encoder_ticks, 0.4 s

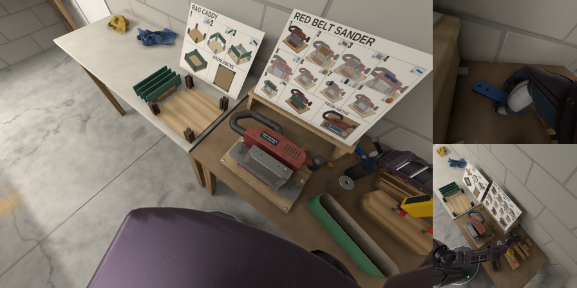R joints 69 51 -118 51 42 -19 121, 577 -477 15, 32 19 -93, 53 -85 1, 28, tips 12 12 105, 13 66 105, 6 37 62, -9 34 55, -18 33 50. Torso joints 725. Base. Head 19 61. Camera 113 17 627, 46 15 -88, 32 -95 0
2828,2632,702,2626,2529,1831,3423,28,12,12,105,13,66,105,6,37,62,-9,34,55,-18,33,50,725,0,0,2048,2259,2745

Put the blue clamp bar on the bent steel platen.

2810,2624,712,2609,2512,1841,3432,27,12,12,105,13,67,105,6,37,62,-9,34,55,-18,33,50,724,0,0,2048,2259,2745
